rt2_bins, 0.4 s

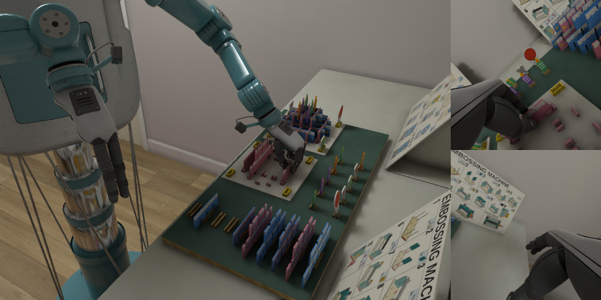R 473 19 329, 0 0 -100, 100 0 0, 96, tips 15 -12 123, 21 106 124, 4 106 125. L 319 502 49, 4 3 -100, -83 -55 -5, 0, tips 15 -39 124, 16 -55 125, 7 -45 63. Base. Camera 1008 -53 710, -73 38 -56, 48 88 -3

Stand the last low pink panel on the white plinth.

0 128 128 128 128 128 128 0 128 128 128 128 128 128 128 128 128 128 128 129 128 128 128 254 128 131 128 127 126 128 128 128 130 128 128 128
